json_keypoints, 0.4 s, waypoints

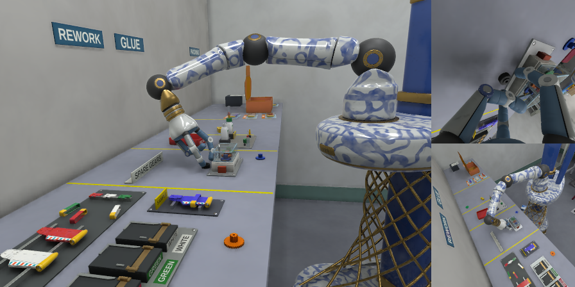R 542 -116 17, -38 34 -86, -64 58 50, 45, tips 0 28 103, 27 16 147, -28 16 146. Base. Camera 746 699 282, -28 -93 -25, -95 30 -4
{"arm": {"points": [586.7, -156.2, 121.0, 562.5, -134.7, 1.0, 520.8, -96.9, 33.9], "thumb": [0.0, 28.3, 102.6], "index": [27.4, 16.0, 146.7], "middle": [-27.7, 15.9, 146.5]}, "base": [0.0, 0.0, 0.000]}

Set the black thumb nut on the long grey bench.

{"arm": {"points": [589.4, -158.7, 108.4, 562.0, -133.9, -10.2, 521.7, -97.4, 24.1], "thumb": [0.0, 28.6, 102.6], "index": [27.4, 16.2, 146.8], "middle": [-27.6, 15.6, 147.1]}}
